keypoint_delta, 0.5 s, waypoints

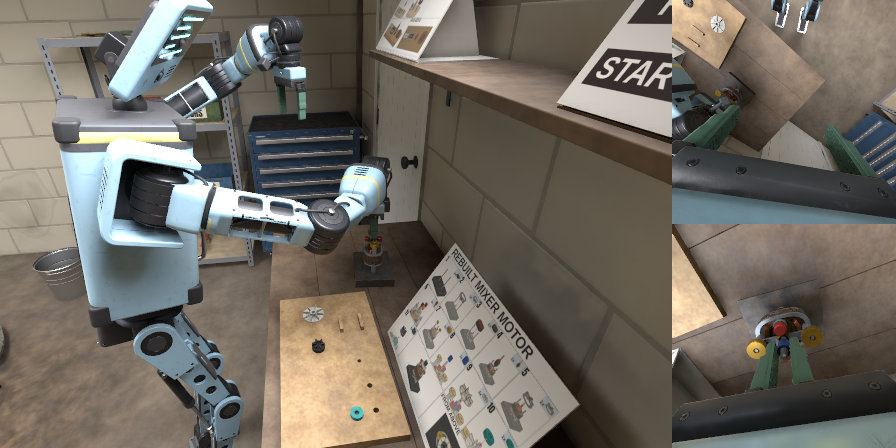R 103 579 997, 0 100 0, 0 0 100, 16. L -133 230 1107, 0 100 0, -54 0 84, 110. Base. Camera 1547, -1 48 88, 100 2 0

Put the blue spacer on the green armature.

R500513500500499510500500490 L500500500 B500500500
